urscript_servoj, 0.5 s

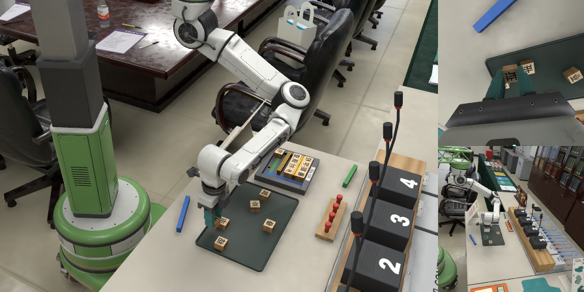R joints 20 65 102 103 -62 -85 -97, 408 -392 66, 0 0 -100, 50 87 0, 29. Torso joints 483. Base. Camera 429 -1313 1042, -1 80 -61, 100 3 3
servoj([0.3568, 1.1300, 1.7844, 1.7896, -1.0889, -1.4777, -1.6950])
rq_move(177)
set_torso([0.483])
set_base([0.000, 0.000, 0.0000])

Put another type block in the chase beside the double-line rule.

servoj([-0.0764, 1.1447, 1.8573, 2.0870, -1.0670, -1.5524, -2.0802])
rq_move(203)
set_base([0.000, 0.000, -0.0003])
